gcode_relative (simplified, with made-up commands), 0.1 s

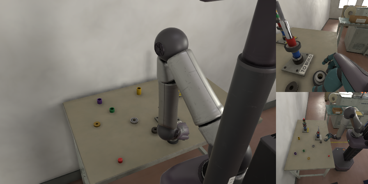R 432 -50 817, 55 0 -83, 0 -100 0, 51, tips 15 2 124, 15 91 125, 7 44 74, -10 40 66, -21 39 59. Camera -259 401 1605, 77 -29 -57, -35 -94 1

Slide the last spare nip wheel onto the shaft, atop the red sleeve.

G91 G1 X0.6 Y-0.3 Z-3.2 A0.0 B0.0 C0.0 S49.3
M100 (thumb) 0.0 1.9 0.0
M100 (index) 0.5 -1.6 0.0
